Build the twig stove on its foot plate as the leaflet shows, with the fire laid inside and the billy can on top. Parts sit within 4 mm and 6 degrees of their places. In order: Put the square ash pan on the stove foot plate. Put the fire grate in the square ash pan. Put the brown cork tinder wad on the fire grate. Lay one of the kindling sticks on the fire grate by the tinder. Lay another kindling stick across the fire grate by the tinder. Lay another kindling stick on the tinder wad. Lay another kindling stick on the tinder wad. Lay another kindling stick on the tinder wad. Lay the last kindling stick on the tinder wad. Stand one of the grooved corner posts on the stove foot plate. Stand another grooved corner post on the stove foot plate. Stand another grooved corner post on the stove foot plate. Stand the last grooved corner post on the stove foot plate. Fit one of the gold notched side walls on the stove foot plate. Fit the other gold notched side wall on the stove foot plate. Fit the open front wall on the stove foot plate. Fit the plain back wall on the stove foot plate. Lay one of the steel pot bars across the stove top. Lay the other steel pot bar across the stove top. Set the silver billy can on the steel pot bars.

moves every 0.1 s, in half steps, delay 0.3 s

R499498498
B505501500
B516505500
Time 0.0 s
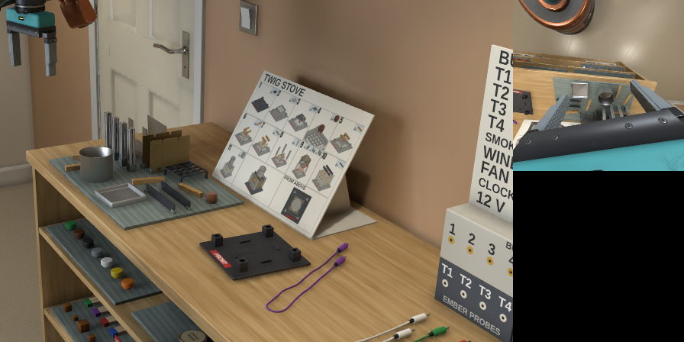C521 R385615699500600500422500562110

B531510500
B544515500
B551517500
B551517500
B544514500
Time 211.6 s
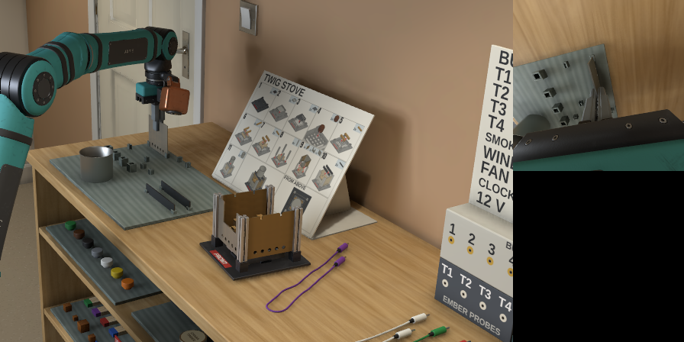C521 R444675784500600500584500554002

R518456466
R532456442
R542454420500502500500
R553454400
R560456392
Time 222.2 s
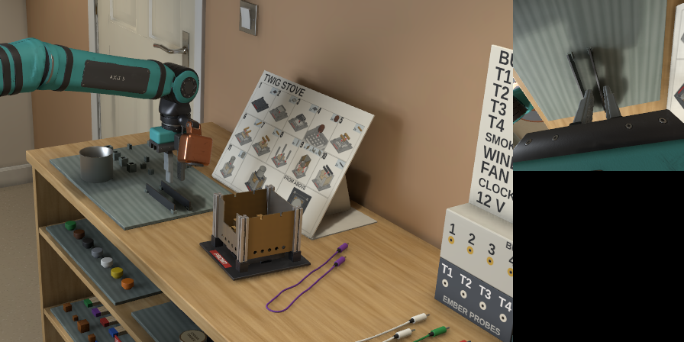C521 R463679703500600500584500554020

hold
R499500498
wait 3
R500508500
R500520500
R500532500
R499538498
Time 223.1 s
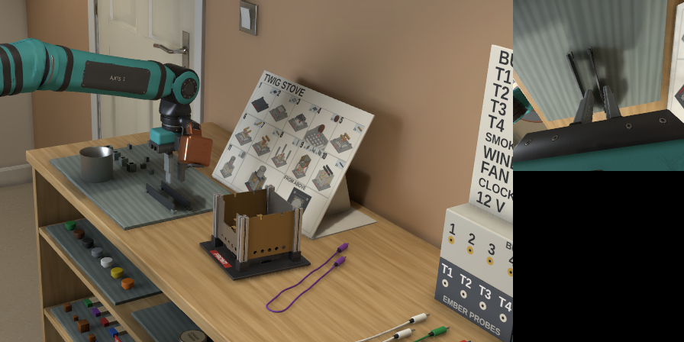C521 R463679703500600500584500554020

R498536499
R498530499
R498522499
R499514498
hold
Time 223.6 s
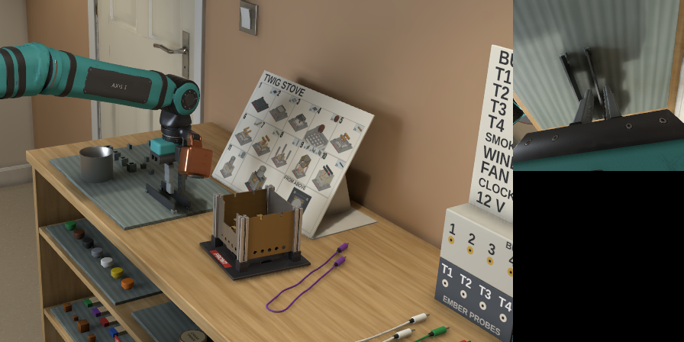C521 R463687704500600500584500554020

hold
hold
R498498501502500499481
hold
hold
hold
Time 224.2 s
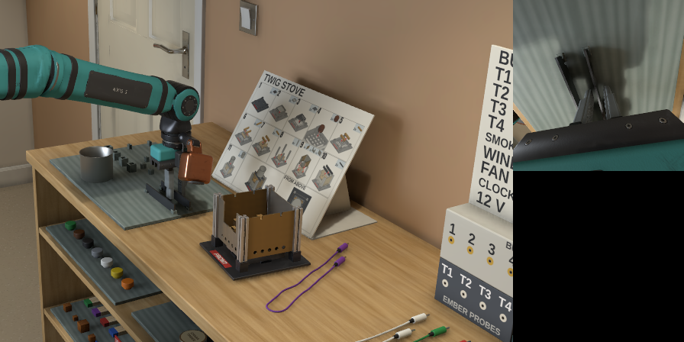C521 R463689703500600500584500554020

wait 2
R498490499500500500500
R499480498
R499464496
R502450493
R509434481
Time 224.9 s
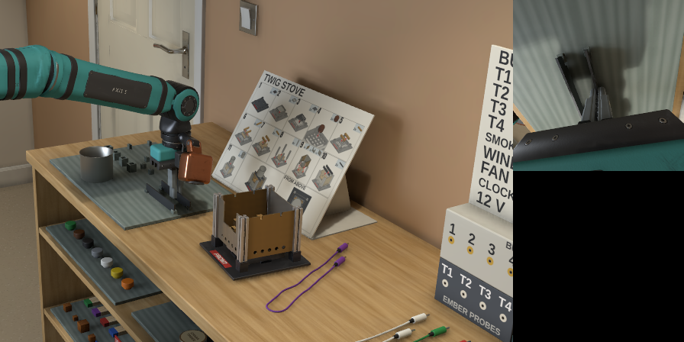C521 R463689704500600500584500554002

R519422464
R535416440500502500500
R547416421500504500500
R556422408500506500500
R557430399
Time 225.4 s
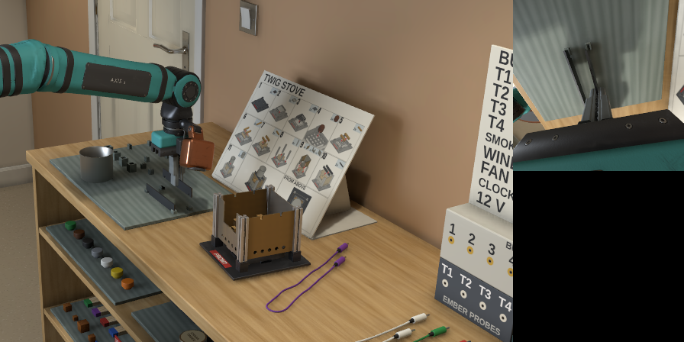C521 R464679701500600501584500554002

R563438396498504499500
R563444391498504499500
R565448391498506499500
R565454389
R566460386498506501500
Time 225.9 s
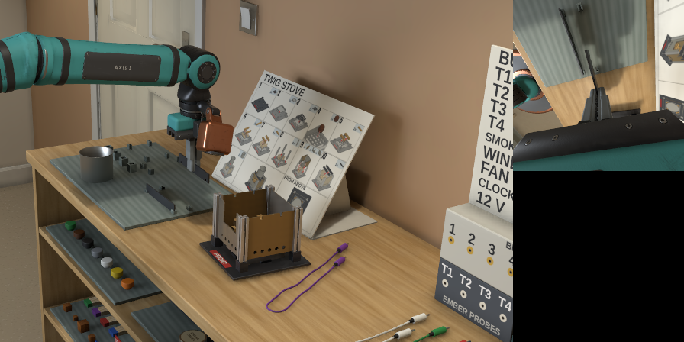C521 R476663683500600501586500551002

R568466386499506498500
R568474384498506499500
R568480384498506499500
R562494394
R555506406500504500500
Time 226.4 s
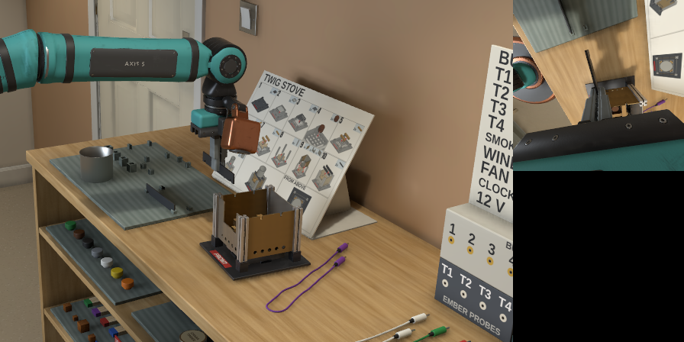C521 R492653657500600501588500547002

R539522431499504498500
R525530454
R512532476
R504528491
R499518498
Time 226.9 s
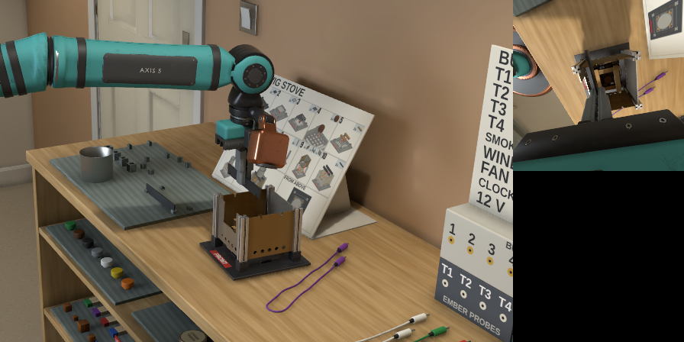C521 R504654638500600501590500545002

hold
hold
hold
hold
hold
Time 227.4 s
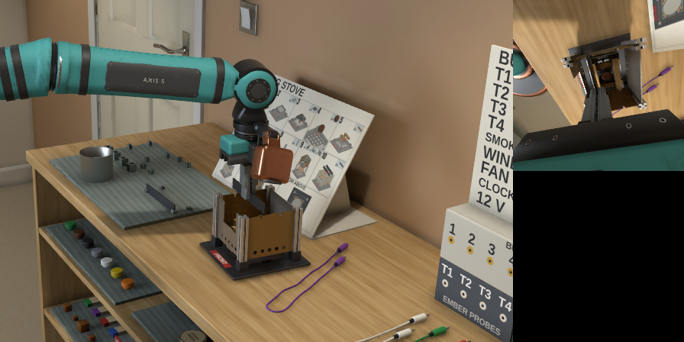C521 R505659636501600500590499544002

hold
R496496501
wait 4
R496502499501500502500
R496506501
R496510501
R498510501
R498508499
R498508499
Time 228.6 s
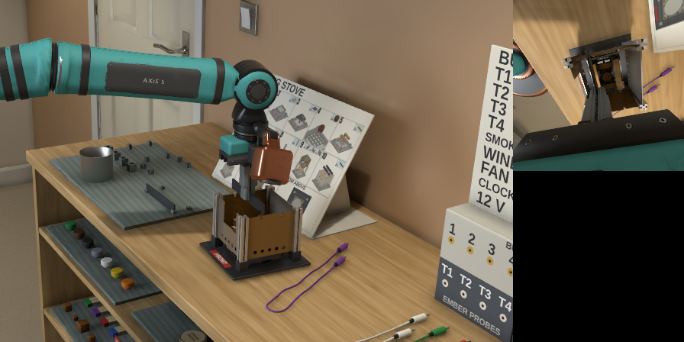C521 R505660636500600500590500544002

R498510499
R498512501
R498512501
R498512501
R496508499
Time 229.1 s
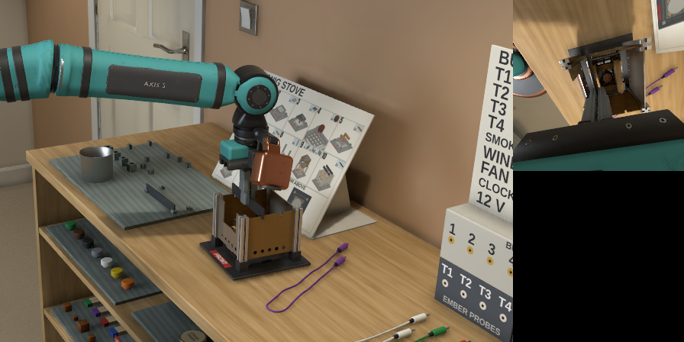C521 R505662636500600500590500544002

hold
hold
hold
R498500501500500500515
hold
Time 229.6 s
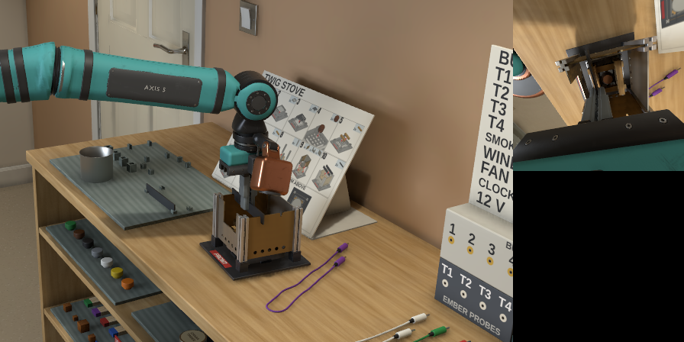C521 R505665636500600500590500544002

hold
hold
hold
R498488499
R498474499
R494462502500500500503
